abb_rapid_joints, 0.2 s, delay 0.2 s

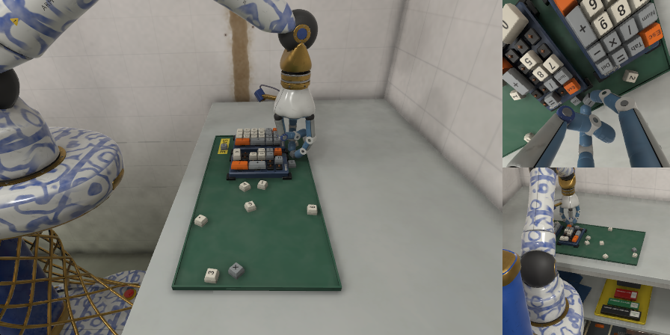R joints -15 50 -8 73 6 58 -18, 623 100 37, 0 -2 -100, 91 42 -1, 24, tips 0 29 103, 14 8 148, -14 7 147. Torso joints 497. Base. Camera 554 -497 372, -4 84 -54, 100 3 -3
MoveAbsJ [-15.3,49.6,-8.4,72.8,6.3,58.3,-18.4], vmax, fine, tool0;
g_MoveTo 24.4;
Set_thumb [0.0,28.7,102.5];
Set_index [14.0,7.7,147.8];
Set_middle [-14.3,7.1,147.5];
Set_torso [497.3];
Set_base [0.0,0.0,0.0];

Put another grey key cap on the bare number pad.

MoveAbsJ [-9.3,48.3,-8.2,75.3,6.2,57.2,-24.4], vmax, fine, tool0;
g_MoveTo 22.2;
Set_thumb [0.0,28.7,102.6];
Set_index [12.7,7.5,147.1];
Set_middle [-13.5,6.7,146.7];
